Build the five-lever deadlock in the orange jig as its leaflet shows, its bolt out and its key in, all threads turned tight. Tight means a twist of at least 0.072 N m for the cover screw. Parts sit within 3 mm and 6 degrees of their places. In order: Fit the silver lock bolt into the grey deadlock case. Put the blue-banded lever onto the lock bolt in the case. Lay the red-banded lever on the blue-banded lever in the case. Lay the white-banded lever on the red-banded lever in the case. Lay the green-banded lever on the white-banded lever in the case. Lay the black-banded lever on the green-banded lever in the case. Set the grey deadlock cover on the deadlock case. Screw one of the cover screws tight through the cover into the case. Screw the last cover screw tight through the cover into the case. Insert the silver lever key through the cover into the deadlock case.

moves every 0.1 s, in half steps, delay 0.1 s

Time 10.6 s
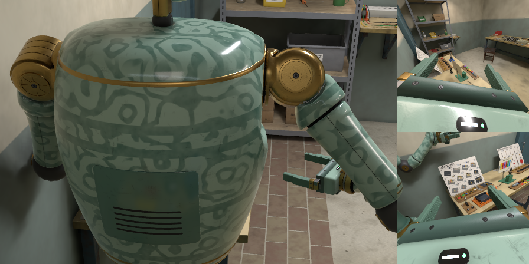C526 R563676564419507558558498581110e595644467 L459630644565507576571530436110e412659538

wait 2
B500498503
B499495505
B498493508
B498491510
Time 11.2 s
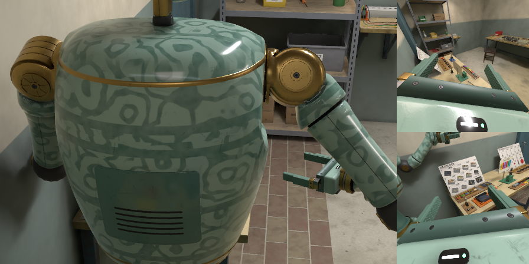C526 R563676565419507558558498582110e596644467 L458630644564507576571530437110e413659538

B498489513
B498487516
L500500500 B497485519
B497482521
